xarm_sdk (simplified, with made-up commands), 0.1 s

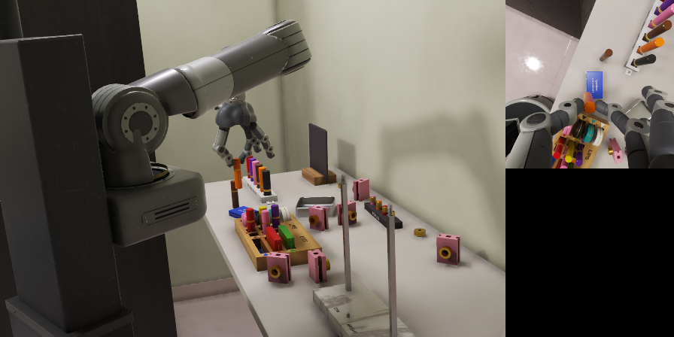R 630 393 193, 9 20 -98, 99 -16 6, 16, tips 0 -21 175, 30 95 176, 0 18 178, -30 100 174. Base. Camera -485 -940 593, 64 73 -24, 73 -67 -8
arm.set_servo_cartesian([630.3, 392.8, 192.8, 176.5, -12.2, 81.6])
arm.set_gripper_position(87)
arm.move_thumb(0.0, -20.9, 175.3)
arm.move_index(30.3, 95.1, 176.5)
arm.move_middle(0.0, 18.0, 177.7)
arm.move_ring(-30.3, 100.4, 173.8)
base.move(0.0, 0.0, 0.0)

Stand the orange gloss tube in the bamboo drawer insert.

arm.set_servo_cartesian([616.5, 341.7, 196.3, 177.0, -11.9, 86.6])
arm.set_gripper_position(3)
arm.move_thumb(0.0, -12.6, 172.2)
arm.move_index(30.3, 95.0, 176.3)
arm.move_middle(0.0, 3.8, 172.3)
arm.move_ring(-30.3, 96.8, 175.8)
